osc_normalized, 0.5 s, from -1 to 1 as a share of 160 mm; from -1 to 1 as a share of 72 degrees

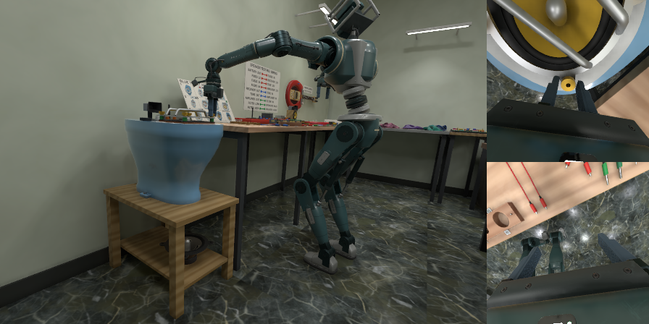R 347 -297 1023, -1 0 -100, 0 -100 0, 110. L 294 716 853, 0 0 -100, 55 -83 0, 33. Base. Camera -651 1374 846, 73 -66 -18, -67 -74 5

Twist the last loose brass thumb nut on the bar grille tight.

[0.000, 0.000, 0.000, 0.000, 0.000, 0.000, -1.00, -0.001, 0.002, -0.001, 0.001, 0.001, 0.817, 0.41, 0.000, 0.000, 0.000]
